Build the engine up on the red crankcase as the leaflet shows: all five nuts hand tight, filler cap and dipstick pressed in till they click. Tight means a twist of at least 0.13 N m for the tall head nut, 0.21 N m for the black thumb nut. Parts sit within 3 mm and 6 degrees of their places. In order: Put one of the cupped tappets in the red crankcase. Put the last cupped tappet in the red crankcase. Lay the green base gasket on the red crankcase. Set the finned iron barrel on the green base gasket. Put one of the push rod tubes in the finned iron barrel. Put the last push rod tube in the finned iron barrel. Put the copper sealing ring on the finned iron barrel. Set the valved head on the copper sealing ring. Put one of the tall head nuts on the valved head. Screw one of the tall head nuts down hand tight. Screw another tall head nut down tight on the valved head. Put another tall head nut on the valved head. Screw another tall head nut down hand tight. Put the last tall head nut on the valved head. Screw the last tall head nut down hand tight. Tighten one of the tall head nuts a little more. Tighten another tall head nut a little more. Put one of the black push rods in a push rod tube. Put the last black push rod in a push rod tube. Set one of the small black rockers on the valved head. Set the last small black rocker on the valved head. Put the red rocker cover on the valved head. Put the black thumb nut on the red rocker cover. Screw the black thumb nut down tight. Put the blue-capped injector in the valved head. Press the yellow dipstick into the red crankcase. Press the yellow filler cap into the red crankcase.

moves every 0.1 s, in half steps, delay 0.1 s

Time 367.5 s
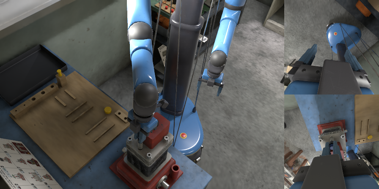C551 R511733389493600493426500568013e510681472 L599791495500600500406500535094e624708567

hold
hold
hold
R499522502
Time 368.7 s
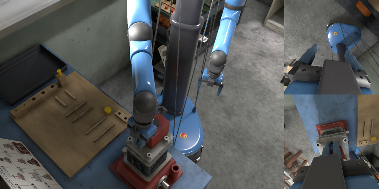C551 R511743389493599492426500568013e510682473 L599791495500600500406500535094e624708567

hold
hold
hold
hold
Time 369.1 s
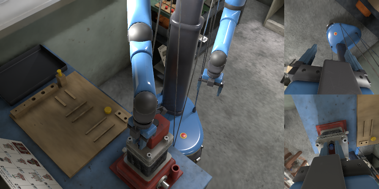C551 R511743389493599492426500568024e510683473 L599791495500600500406500535094e624708567

R499484502
R495460504501498498500
R475458518500498500500
R444474539497498501500
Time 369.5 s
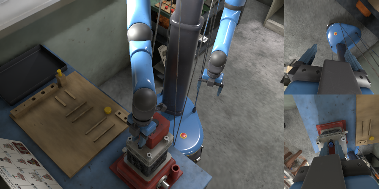C551 R510738389493599492426500567024e510683474 L599791495500600500406500535094e624708567

R423490557496496503516
R413494563496496503500
R412496565498496504500
R412496565497496505500
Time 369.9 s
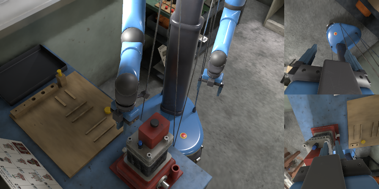C551 R491735403492599489424501565037e501699486 L599791495500600500406500535094e624708567

R413496563495496504500
R413498563496496503500
R414498566498496504500
R416500567497496505500
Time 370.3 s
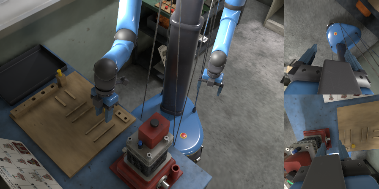C551 R471734416490598485422501562040e493708497 L599791495500600500406500535094e624708567

R418502568495496504500
R421506569496496503500
R424508573498496504500
R427512575497496505500
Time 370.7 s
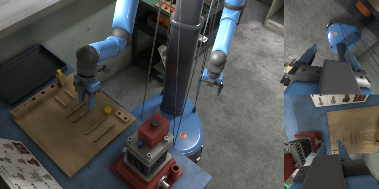C551 R453735431488598481420501560040e487714508 L599791495500600500406500535094e624708567

R431516577495496504500
R434520579496496503500
R436524580496496503500
R440528581495496504500
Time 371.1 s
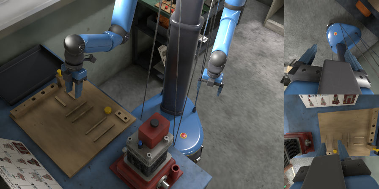C551 R438739448486596478418502557040e485720521 L599791495500600500406500535094e624708567

R445532584495496504500
R450534584495496504500
R451536585495496504500
R456538585495496504500
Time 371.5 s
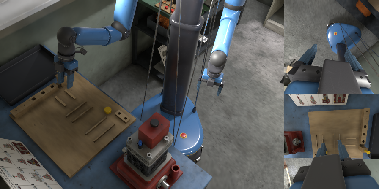C551 R426747467484595473416501554040e487724534 L599791495500600500406500535094e624708567

R458542586498496504500
R461544588498496504500
R464546587495496504500
R465548585495496504500
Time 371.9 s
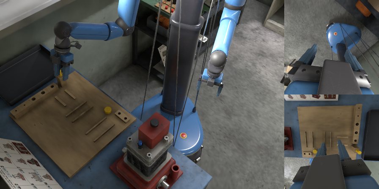C551 R417756486483594470414501551040e492726543 L599791495500600500406500535094e624708567

R466546586496496503500
R466546588496496503500
R466546588497496505500
R465546585497496505500
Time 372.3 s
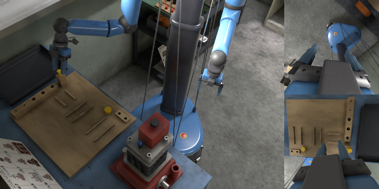C551 R410766502482592466412501548040e494726547 L599791495500600500406500535094e624708567

R466548584496496503500
R467548582496498503500
R473548565498498504500
R484546539
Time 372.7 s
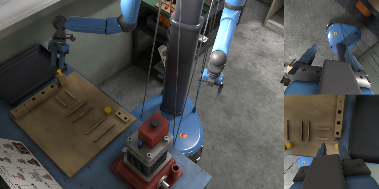C551 R401778521481591462411500545040e492726550 L599791495500600500406500535094e624708567

R493536517
R500522504
R500512500
R500508500
